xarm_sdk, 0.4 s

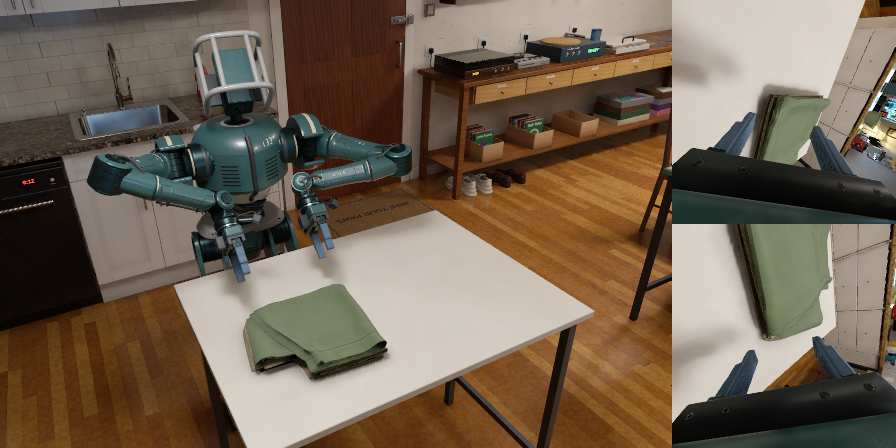R 408 -129 931, 70 2 -71, 71 2 71, 77. L 399 117 932, 71 1 -70, 70 1 71, 77. Base. Camera 1616 -401 1722, -80 36 -47, 43 90 -3
right.set_servo_cartesian([407.9, -129.1, 931.4, 135.2, 0.0, 91.8])
right.set_gripper_position(593)
left.set_servo_cartesian([398.9, 116.6, 931.6, 134.4, 0.2, 91.0])
left.set_gripper_position(593)
base.move(0.0, 0.0, 0.0)

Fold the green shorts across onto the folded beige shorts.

right.set_servo_cartesian([393.6, -157.0, 972.8, 146.1, 0.0, 91.9])
right.set_gripper_position(687)
left.set_servo_cartesian([382.6, 144.4, 972.2, 145.2, -0.4, 91.0])
left.set_gripper_position(687)
base.move(0.0, 0.1, 0.0)
